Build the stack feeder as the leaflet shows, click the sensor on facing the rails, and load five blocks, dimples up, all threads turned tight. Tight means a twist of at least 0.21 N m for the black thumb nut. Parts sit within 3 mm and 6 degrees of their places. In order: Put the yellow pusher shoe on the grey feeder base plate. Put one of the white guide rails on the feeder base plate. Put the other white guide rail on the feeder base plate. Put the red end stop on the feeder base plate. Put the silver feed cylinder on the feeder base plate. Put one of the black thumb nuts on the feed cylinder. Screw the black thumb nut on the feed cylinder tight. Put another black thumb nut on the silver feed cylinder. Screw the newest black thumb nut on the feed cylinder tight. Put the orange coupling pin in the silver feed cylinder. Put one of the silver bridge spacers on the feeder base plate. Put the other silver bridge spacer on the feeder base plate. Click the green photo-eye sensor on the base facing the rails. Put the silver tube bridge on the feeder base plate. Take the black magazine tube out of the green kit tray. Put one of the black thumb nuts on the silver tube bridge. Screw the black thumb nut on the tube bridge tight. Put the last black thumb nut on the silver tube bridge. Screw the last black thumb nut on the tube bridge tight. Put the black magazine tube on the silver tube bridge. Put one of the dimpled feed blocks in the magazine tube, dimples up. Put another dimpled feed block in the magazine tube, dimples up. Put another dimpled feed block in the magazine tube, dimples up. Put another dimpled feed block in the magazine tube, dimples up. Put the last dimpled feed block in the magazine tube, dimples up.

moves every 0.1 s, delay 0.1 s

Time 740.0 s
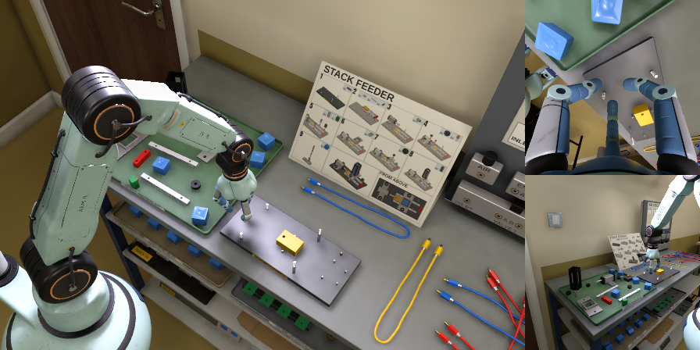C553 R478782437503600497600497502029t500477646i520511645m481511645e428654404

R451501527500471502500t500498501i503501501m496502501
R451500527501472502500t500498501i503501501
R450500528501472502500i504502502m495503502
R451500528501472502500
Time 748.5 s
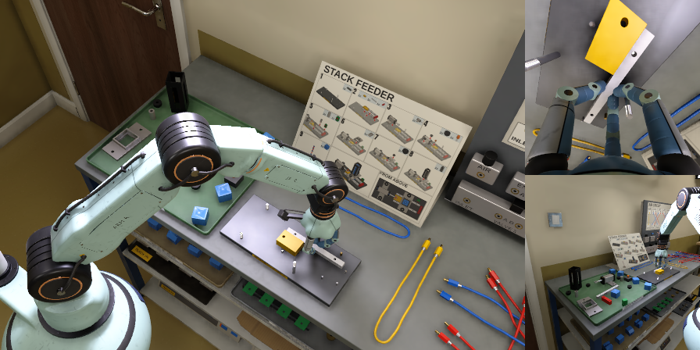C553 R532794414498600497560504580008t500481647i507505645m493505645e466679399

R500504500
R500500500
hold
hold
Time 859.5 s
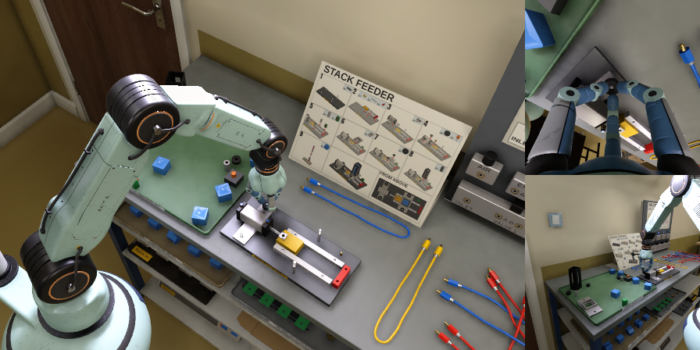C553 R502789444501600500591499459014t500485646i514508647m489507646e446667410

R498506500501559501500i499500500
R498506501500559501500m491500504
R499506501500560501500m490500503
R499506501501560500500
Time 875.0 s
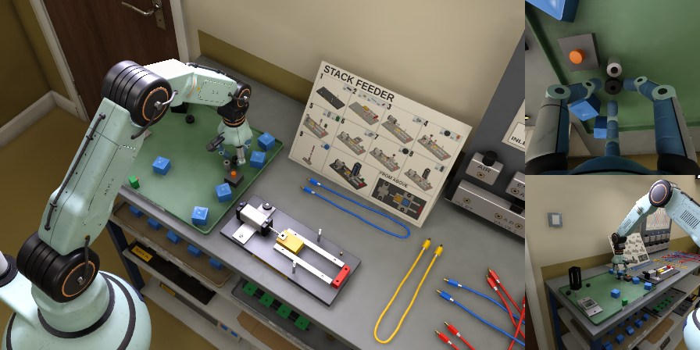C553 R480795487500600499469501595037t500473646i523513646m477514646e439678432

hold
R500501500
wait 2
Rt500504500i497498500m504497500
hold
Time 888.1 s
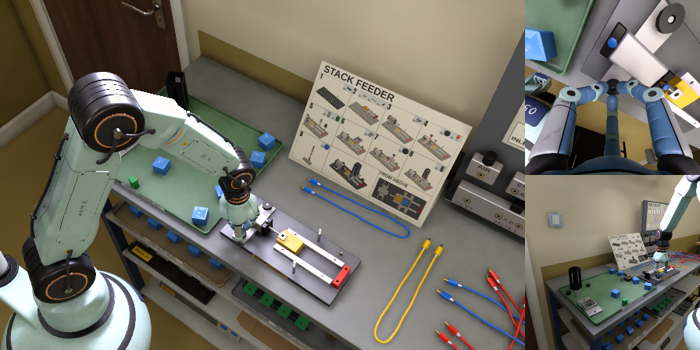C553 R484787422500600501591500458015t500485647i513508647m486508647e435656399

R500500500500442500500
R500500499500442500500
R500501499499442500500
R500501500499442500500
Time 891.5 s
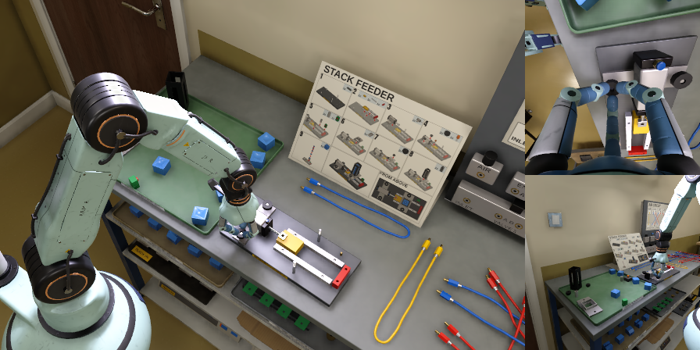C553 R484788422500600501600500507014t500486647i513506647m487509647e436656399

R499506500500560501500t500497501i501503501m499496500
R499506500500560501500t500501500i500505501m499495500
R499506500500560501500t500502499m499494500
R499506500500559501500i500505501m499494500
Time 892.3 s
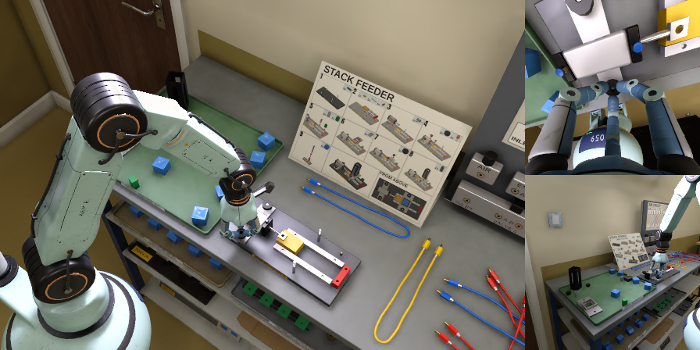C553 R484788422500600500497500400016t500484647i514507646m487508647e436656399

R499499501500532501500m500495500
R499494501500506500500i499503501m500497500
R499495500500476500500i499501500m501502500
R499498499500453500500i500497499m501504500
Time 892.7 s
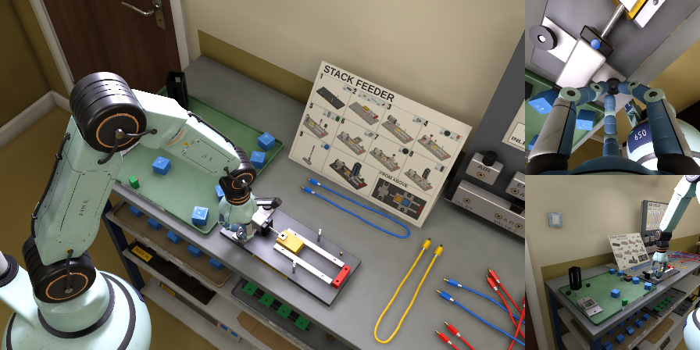C553 R484787422500600500453500412016t500484647i514511648m486503646e435656399

R500500500500444500500
R501500500500442500500m500502500
R500500500500442500500i500499500m500501500
R500500500500442500500
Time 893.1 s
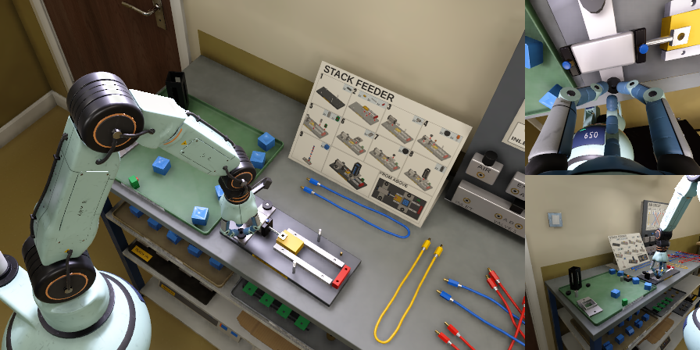C553 R484786422500600500529500404015t500484647i513508647m487507647e435655399

R500500500499442499500
R500501500499441499500
R500501500500442500500
R500500500500442500500
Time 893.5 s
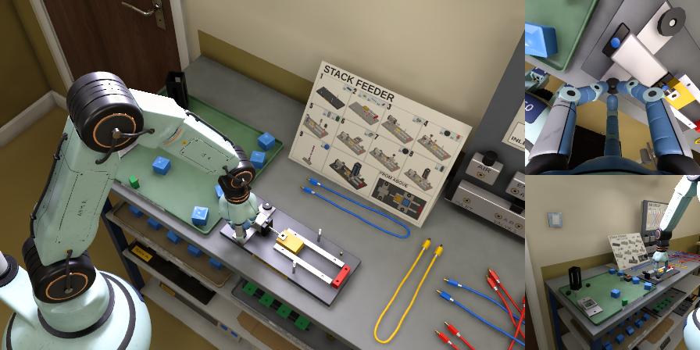C553 R484786422501600500593499462015t500484647i514508647m487507647e435655399

R500500499499442500500
R500500500499442500500
R500500500500441500500
R500500500500443500500
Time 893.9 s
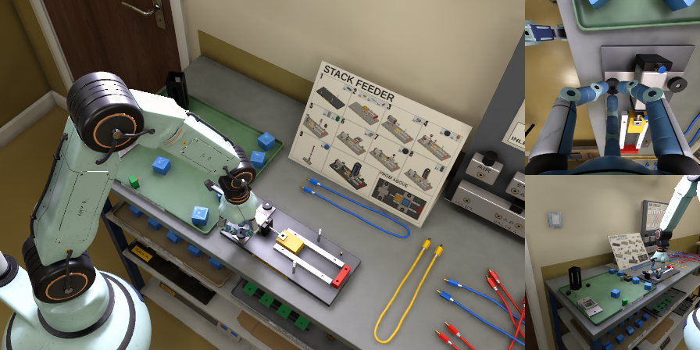C553 R484786422500600500588500548015t500484647i514508647m487507647e435655399

R500500500499442500500
R500500500499442500500
R500500500500443500500
R500500500500442499500
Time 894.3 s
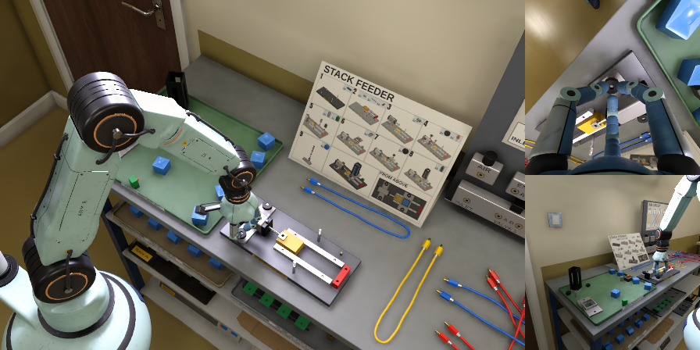C553 R484786422500600500508500600015t500484647i514508647m487507647e435655399

R500501500500442499500
R500501500499443500500
R500500500499442500500
R500501500500448500500
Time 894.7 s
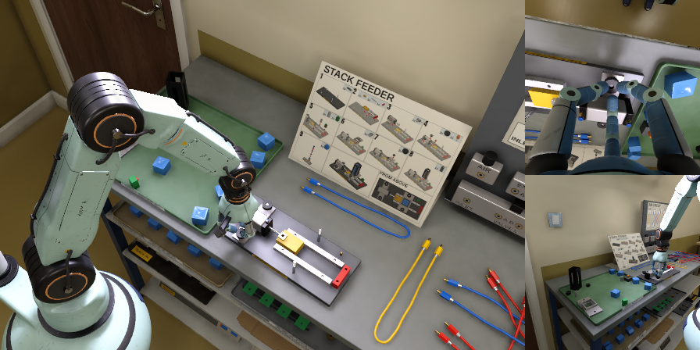C553 R484787422500600500436500577015t500484647i514508647m487507647e435656399

R500506500500469500500
R500510500
R500507500
hold
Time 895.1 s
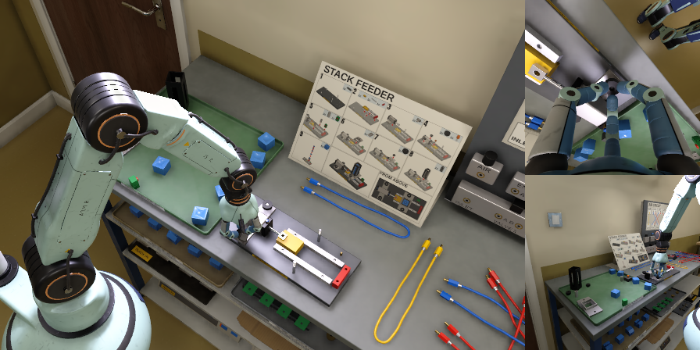C553 R484788422500600500407500536014t500485646i513509647m487507647e436656399

R499505500500500500500i500499500
hold
hold
Ri500498500
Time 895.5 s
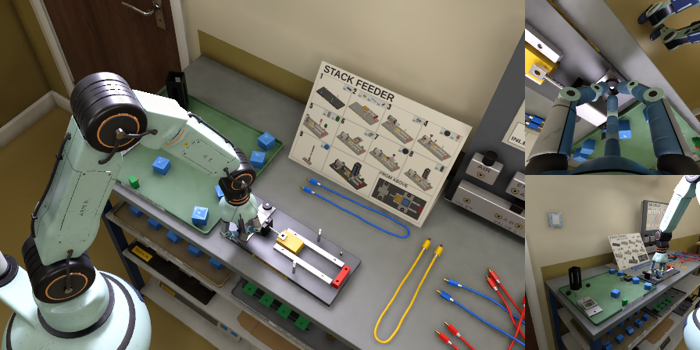C553 R484788422501600500407501536015t500485646i513508646m487507646e436656399

Rm500501500
R500505500500514501500
R500505500501537501500
R499504500501553501500t500499501i499498500
R499504500500558501500
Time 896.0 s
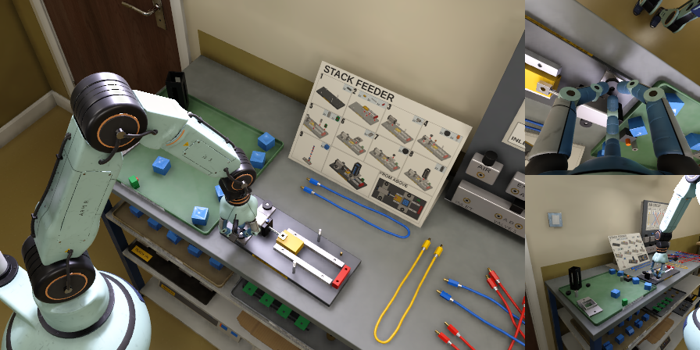C553 R484788422500600500433500574014t500485646i513508646m488508646e436656399

R499505500500559501500m499499500
R500505500501559500500
R501505500500559501500t500498501
R501505500500559502500i500501500m496496500
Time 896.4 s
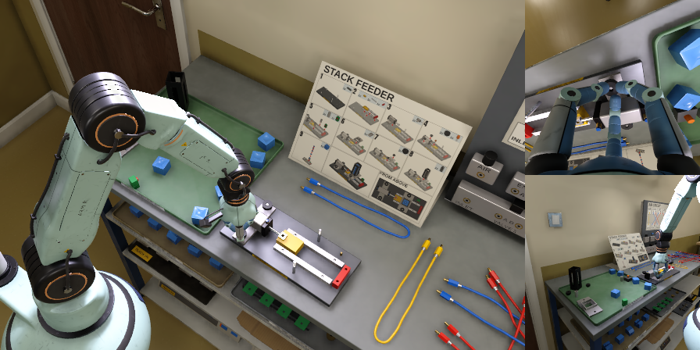C553 R484788422501600501503499600013t500486646i513506646m490511646e436656399

R500505500500560502500m497495500
R499504500500559501500t500497502
R499504499501560500500t500496502i500501500
R499504499501560500500m499496500
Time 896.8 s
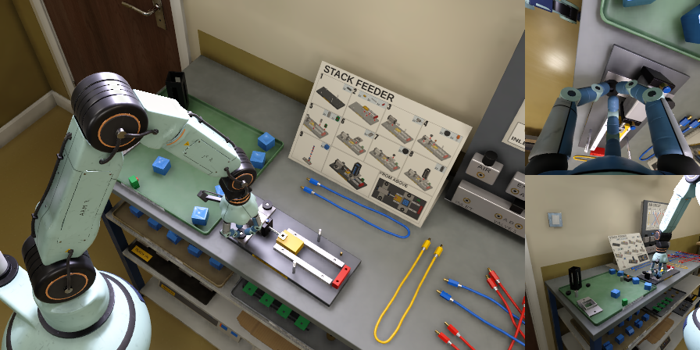C553 R484788422500600500579500561014t500487646i513507646m486509647e436656399

R499504499501559501500t500495502m499495500
R499504500501558501500
R499505500500560501500t500495502
R499505500500561501500i500505500m498493500
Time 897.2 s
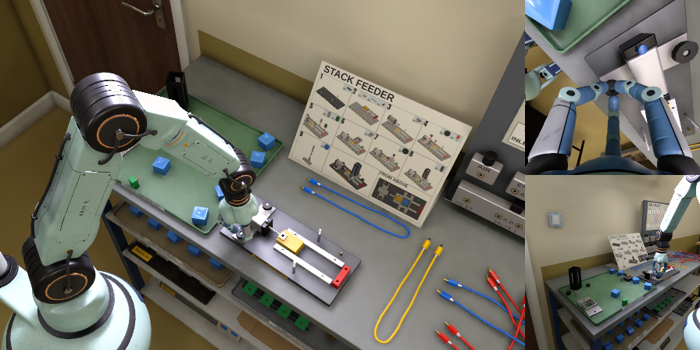C553 R484788422501600501594499467016t500483647i513504646m487510647e436656399

R499505500500560502500
R499505501500560502500t500501499i500504500m498493500
R499505501501559501500t500503499i500503501
R499504501501559500500i500502501m499495501
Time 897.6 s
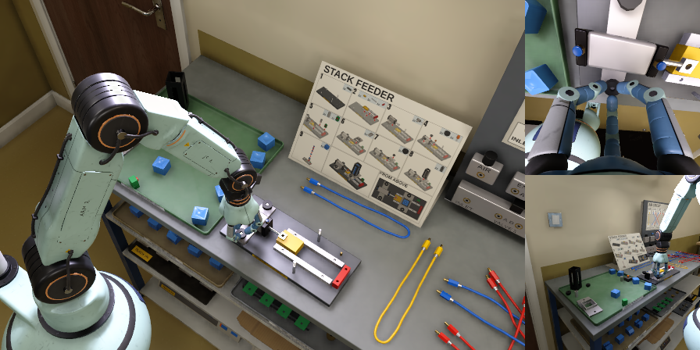C553 R484788422500600500533500406016t500483647i513509646m486507646e436656399

R499504501500558500500
R499504501500559501500i500500501
R500502501501547501500m499497501
R500496501501523500500m499498501
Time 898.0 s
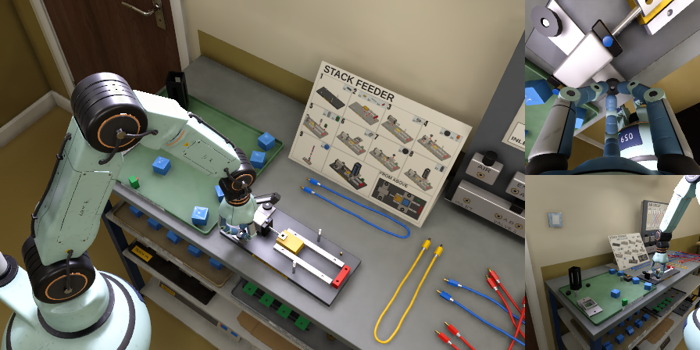C553 R484788422500600500460500408015t500484647i514509647m487505647e436656399

R500494501500493499500i499499500
R500495501500464499500m500502500
R500499500500448500500i500498499m501504499
R500500499499443500500
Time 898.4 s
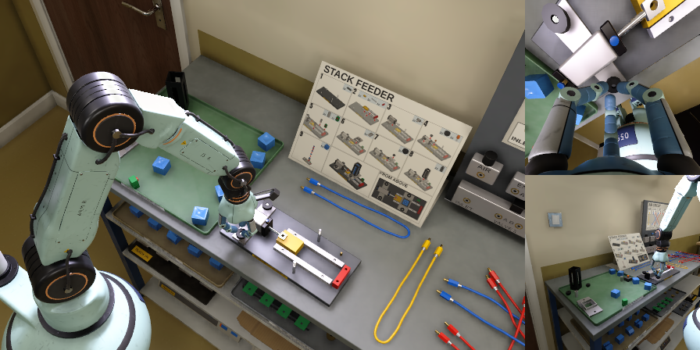C553 R484786422500600500495500400014t500485647i513508647m486505647e435655399

R500500500499442500500
R500500500500441500500
R500501500500442500500
R500500500500442500500
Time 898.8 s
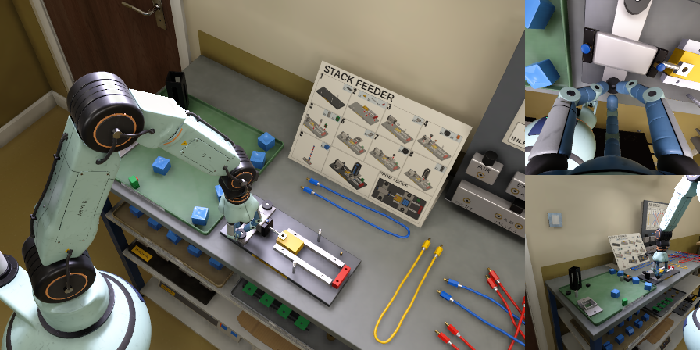C553 R484787422500600500574500433014t500485647i513507646m487507646e435656399

R500500500500442500500
R500500500500442500500
R500500500499443499500
R500500500499442499500
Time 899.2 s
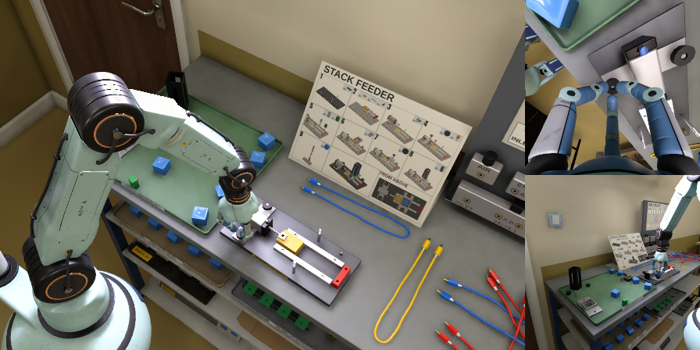C553 R484786422500600500600500505014t500485647i513507646m487507646e435655399

R500500500500442500500
R500501500500443500500
R500501500499442500500
R500500500499441500500
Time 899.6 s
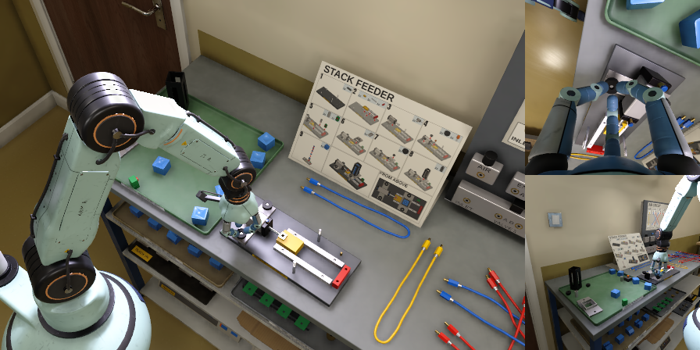C553 R484787422500600500551500586014t500485647i513507646m487507646e435656399

R500500500500442500500
R500500500500442499500
R500500500499443499500
R500500500499442500500
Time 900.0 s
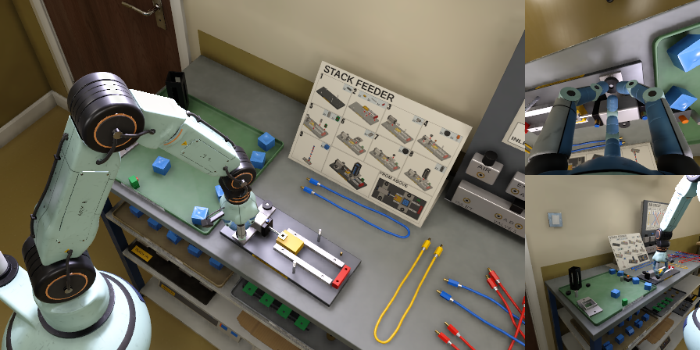C553 R484787422500600500466500594014t500485647i513507646m487507646e435655399

R500500500500442500500
R500500500500441500500
R499503499500455499500
R499509500500479500500
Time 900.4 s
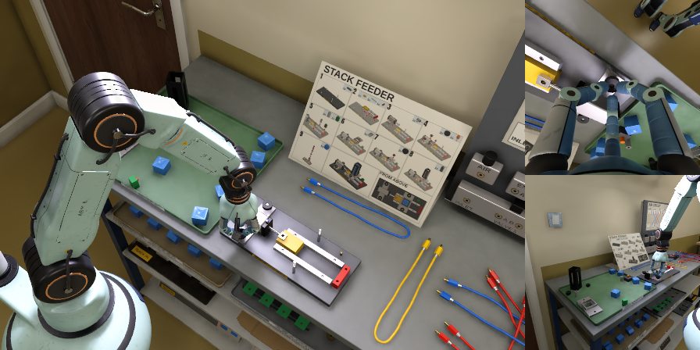C553 R484787422500600501408500540014t500485647i513507646m487507646e435656399

R500509500
R501505500
hold
Ri500500501
hold
Rt500498501
hold
R500504500500506500500i500499501
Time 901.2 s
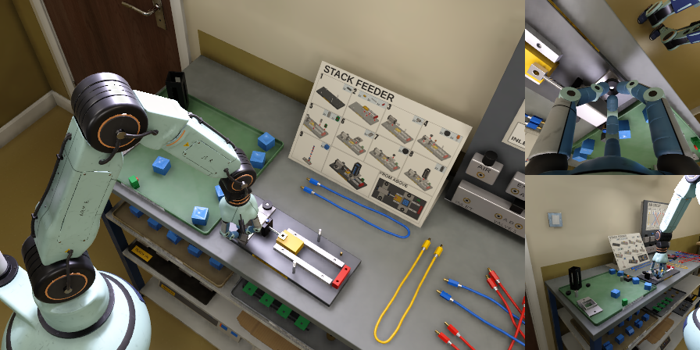C553 R484788422500600500406500535014t500486646i513508646m487507646e436656399

R500504500500527500500
R501505500500548500500t500498501
R501505500501557500500i500500501
R501505500501560500500
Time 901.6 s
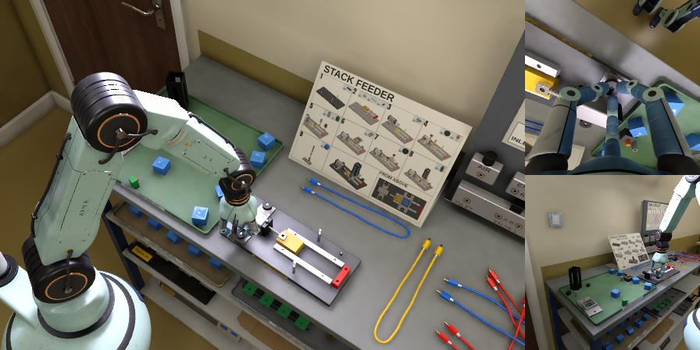C553 R484788422500600500426500567014t500486646i513507646m487508646e436656399

R501505499500559501500t500497501
R501505500500560501500t500497502i500502501m497497500
R501505500500560501500i500501500m496496500
R501505499500559502500m495495500
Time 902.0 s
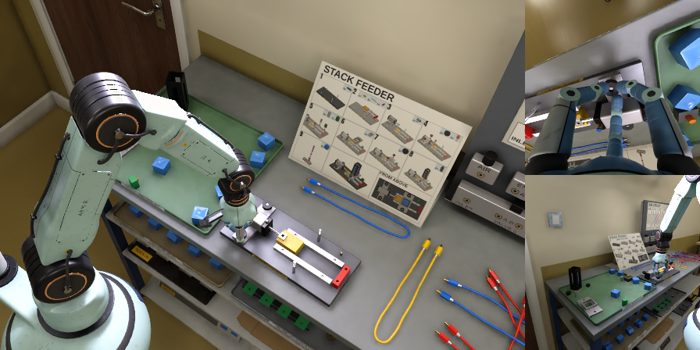C553 R484788422501600501516499599015t500485646i513507647m491514647e436656399

R501505499500559502500m496494500
R500505500500560501500t500496502i499500499m496494500
R500505500501560500500t500495502m496494500
R500505500501559500500m497494500
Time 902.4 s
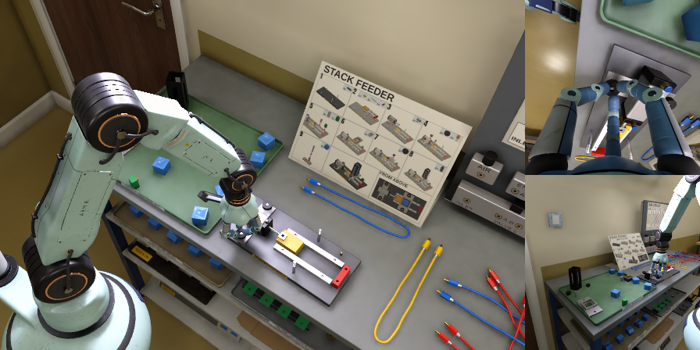C553 R484789422500600500587500550014t500486646i514508647m487508646e436656399

R500505499501559501500
R500505500500559501500t500495503m499498501
R500505500500560501500t500499501
R501505500500560501500t500502499i497507499
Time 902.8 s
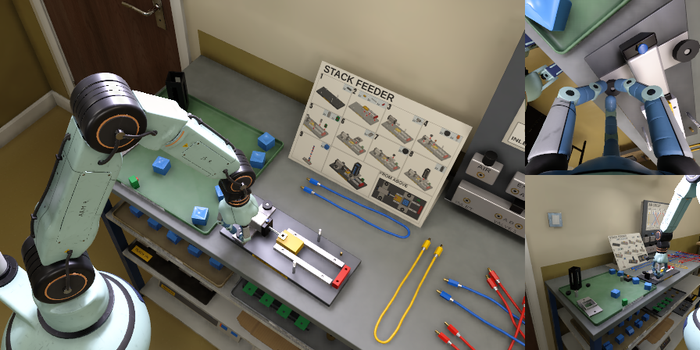C553 R484788422501600501597499476018t500482648i516501647m484505647e436656399

R501505500500561502500t500503498i496509499m501499500
R501505500500560502500i495508499
R500504500500559501500t500502499i496506500
R500504500500560501500
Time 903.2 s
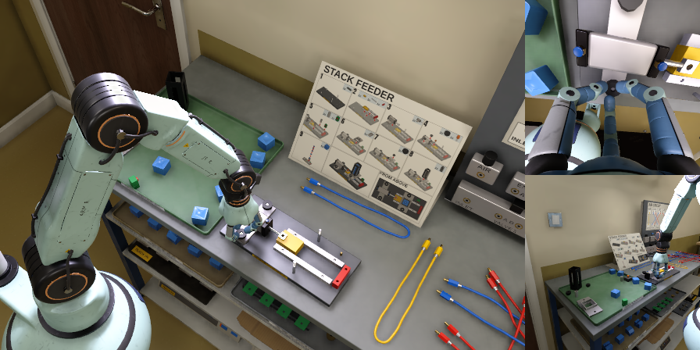C553 R484789422501600501543501410016t500483647i514507646m484503646e436656399

R500504500500559501500i497504501m502502501
R500503499500553501500t500502500m502503501
R499498499500532501500m503503501
R499494499500506500500t500501500i498503501m503504500
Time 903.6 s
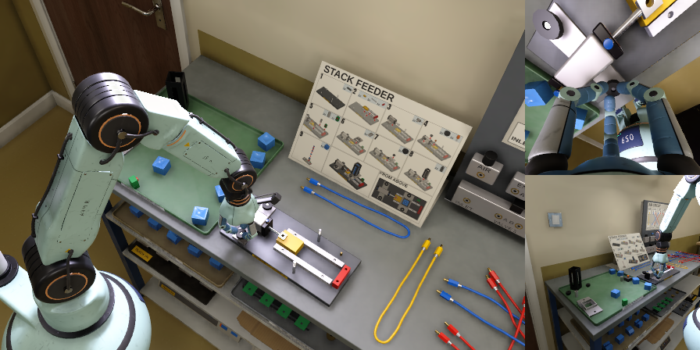C553 R484789422500600500460500408015t500485647i513508646m484504647e436656399

R500494500500476499500t500499500i500499500
R500497500500452500500i502497500
R500500500499444500500i502497500
R500501500499443500500i501498500
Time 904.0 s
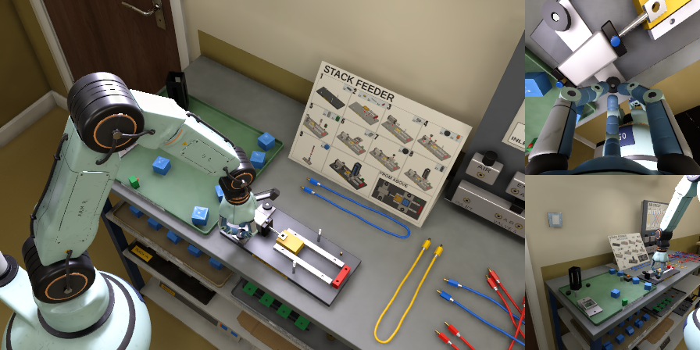C553 R484787422500600500488500401014t500485647i512510647m487508647e435656399

R500500500500442500500
R500500500500441500500
R500500500500442499500
R500500500500442500500
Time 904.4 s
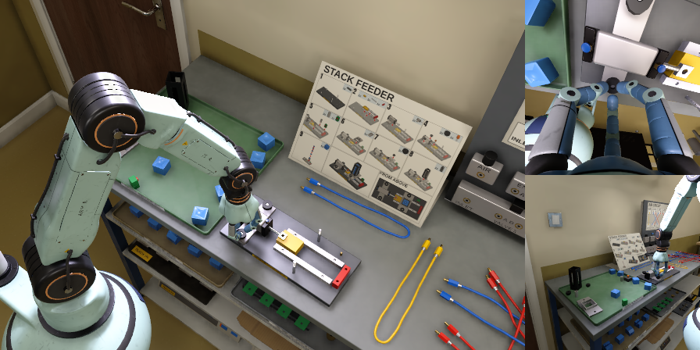C553 R484787422500600500569500427014t500485647i513508647m487508647e435656399

R500500500499443500500
R500500500499442500500
R500500500500443500500
R500500500500442500500
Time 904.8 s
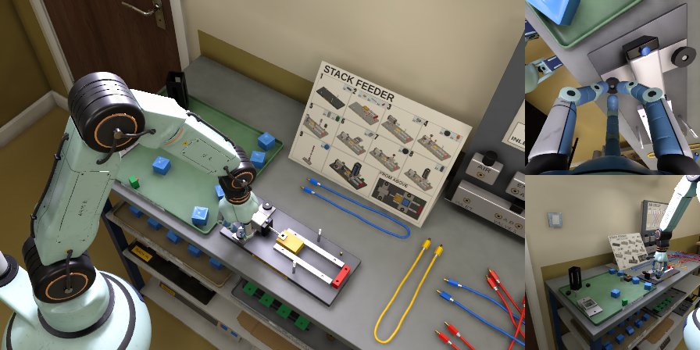C553 R484787422500600500600500507014t500485647i513508647m487508647e435656399

R500501500500442500500
R500501500500442500500
R500500500500442499500
R500500500499442499500
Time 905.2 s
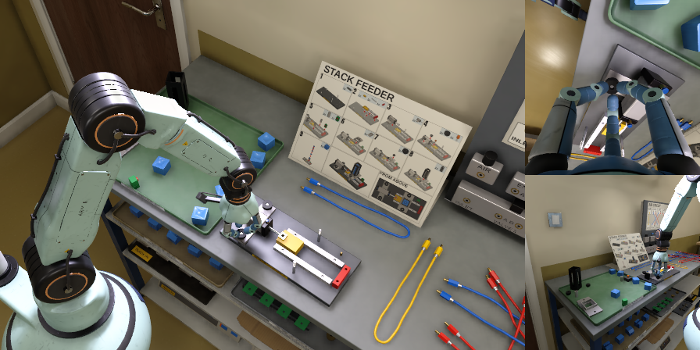C553 R484787422500600500557500582014t500485647i513508647m487508647e435656399

R500500500499442500500
R500500500499442500500
R500500500500442500500
R500500500500441500500
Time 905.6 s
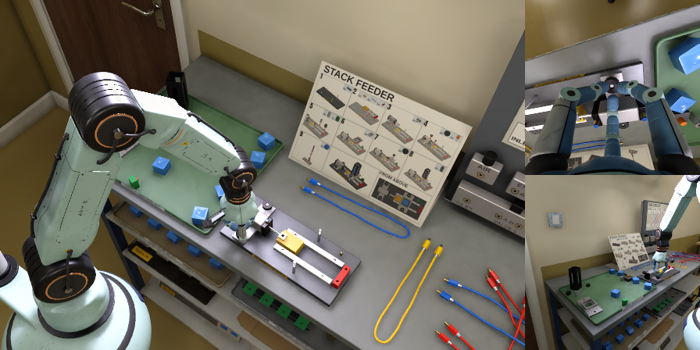C553 R484787422500600500473500596014t500485647i513508647m487508647e435656399

R500500499500443499500
R500501500500448499500
R500506500500469500500
R500510500
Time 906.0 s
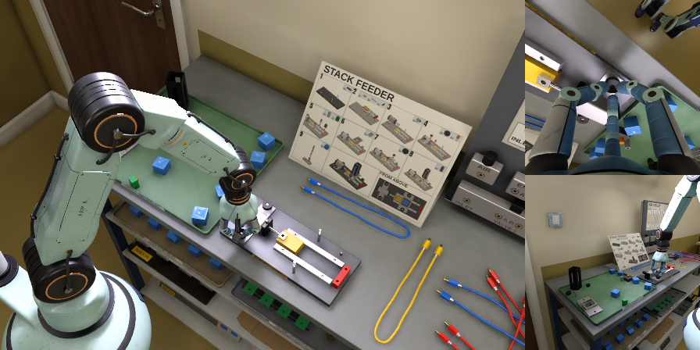C553 R484787422500600501410500543014t500485647i513508647m487508647e435656399

R500507500
Rm499500500
R500505500
hold
Ri500499500
hold
R500505500499504500500m499500501
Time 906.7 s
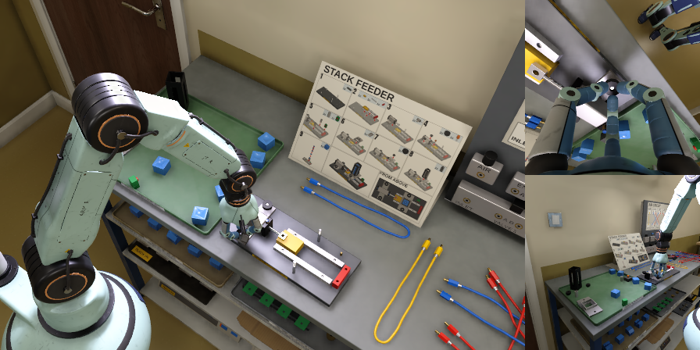C553 R484789422500600501406500534014t500485647i513508646m487508646e436656399

R500505500500525500500
R500505500500547500500
R500505500500557501500
R500505500500559501500m498499501
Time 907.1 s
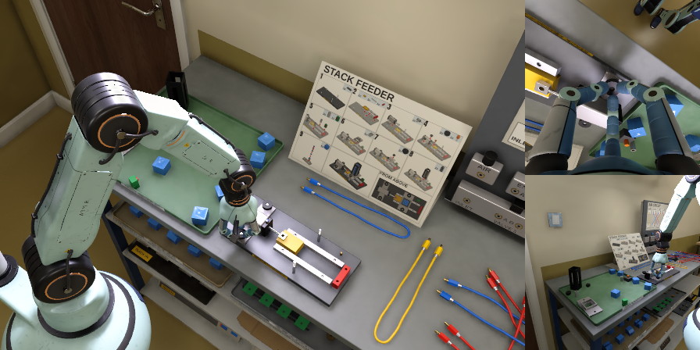C553 R484789422501600500432500573014t500485646i514507646m488508646e436656399

R500505500500559501500
R501505500500559501500m495497501
R502505499500560501500m495496501
R501505499500560502500i500501500m493493501
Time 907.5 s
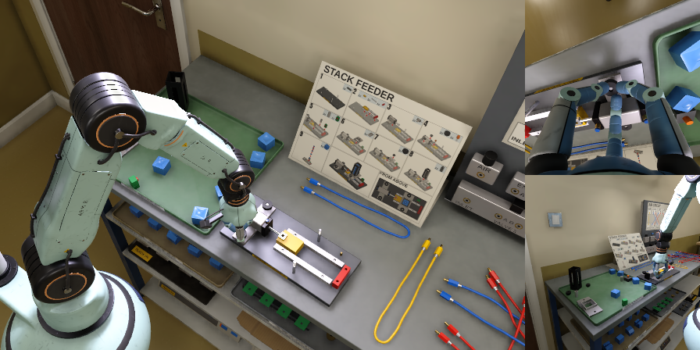C553 R484789422501600501502499600014t500486646i513507646m491512647e436656399

R500505499500560502500
R500505499500559501500t500497501m495494500
R500505499500560501500t500497502m495493500
R500505499500559501500m495493500
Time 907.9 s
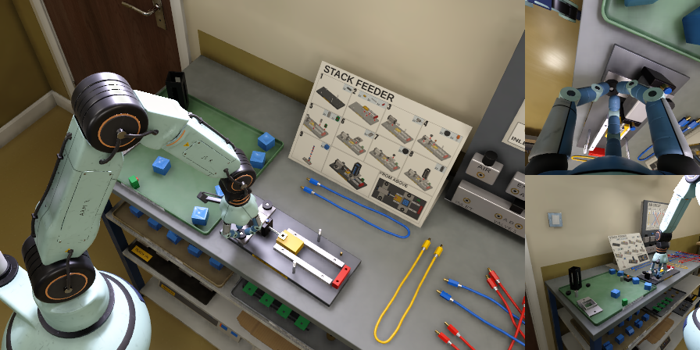C553 R484789422501600500585499553014t500486646i513508646m487510647e436657399

R499505499500559501500t500497502m496493500
R499505499501559501500t500496502
R500505500500560501500m498496500
R501506500500560501500t500499500i499505500m499497500
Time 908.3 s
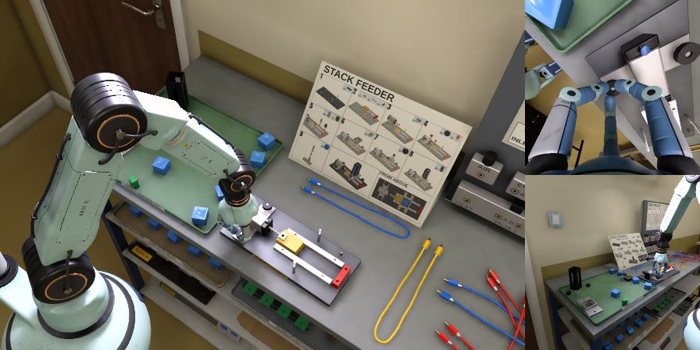C553 R484789422501600501598499479016t500484647i515503647m483504647e436656399

R502505500500560501500t500501499i497509500m503503500
R502505499499560502500t500502499i497512501m504504500
R501503499499559502500i496510501m504505500
R500503499500560501500i496508501m505506500
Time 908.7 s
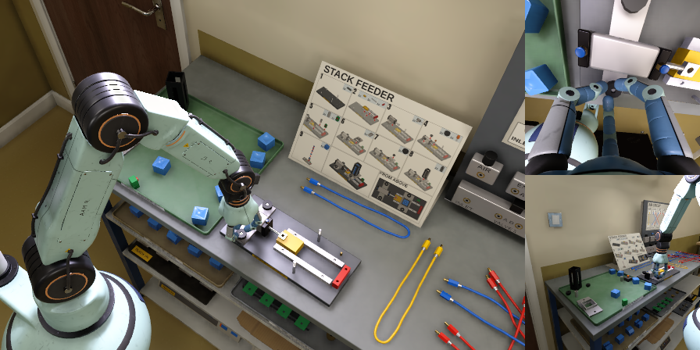C553 R484789422501600501546500411018t500483647i516503646m483502646e436657400

R500504498500559501500i496508501m505506500
R499503498500556501500i495508501m505504500
R498498498500535501500i494509501m505505500
R498493498500508501500i494509500m506505499
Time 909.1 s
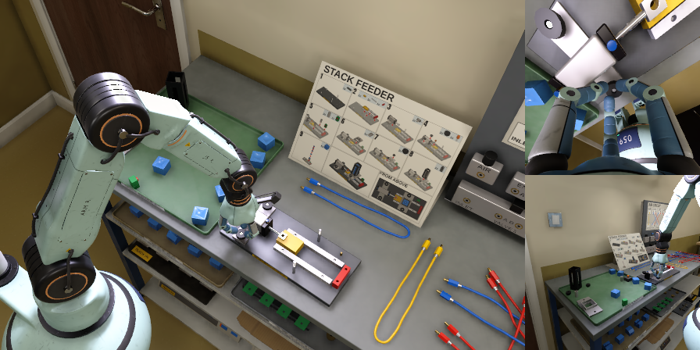C553 R485789422501600501462501408017t500484647i516505647m483504647e437657400

R499495498500479500500i495507500m506505499
R500498500499455499500i501497500m501500500
R500500500499444500500i502494500m498499501
R500500500500442500500i503494499m498498500
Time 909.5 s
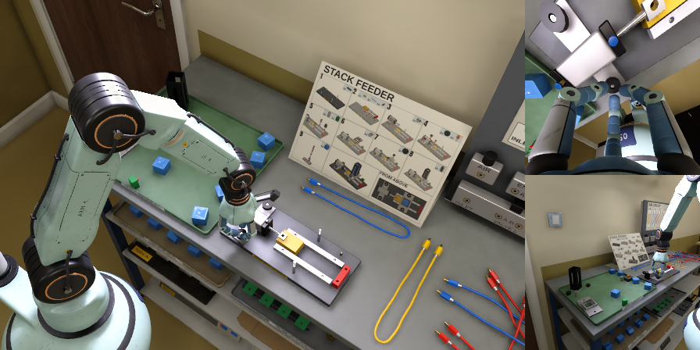C553 R484787422501600500486500401016t500484647i511514647m489510646e435656399

R500500500500442500500
R500500500499442500500m499499500
R500500500499442500500
R500500500500442500500
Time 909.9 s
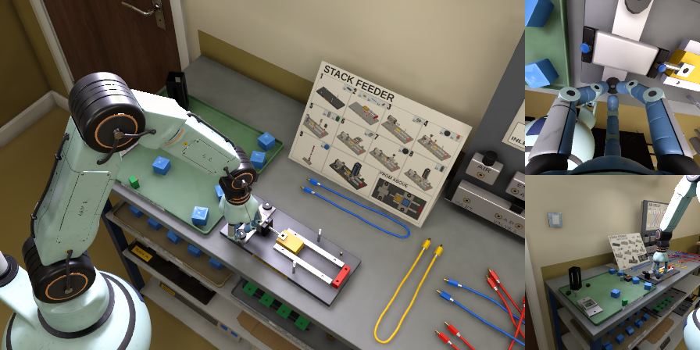C553 R484787422500600500576500435015t500484647i513508646m487508647e435656399

R500500500500442500500
R500500500500441500500
R500500500500441500500
R500500500500442500500
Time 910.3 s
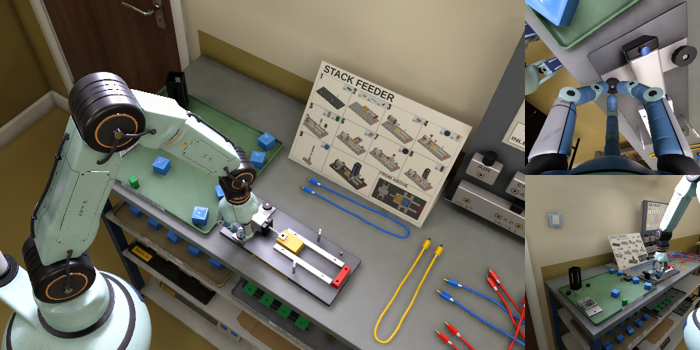C553 R484787422500600500598500517015t500484647i513508646m487507647e435656399

R500500500500442499500
R500500500499442499500
R500500500499442500500
R500501500499442500500
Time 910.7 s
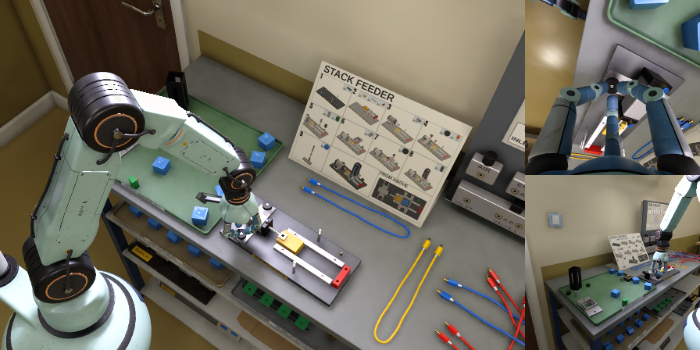C553 R484787422500600500549500587015t500484647i513508646m487507647e435656399

R500501500500442500500
R500500500500442500500
R500500499500442499500
R500500500499443499500
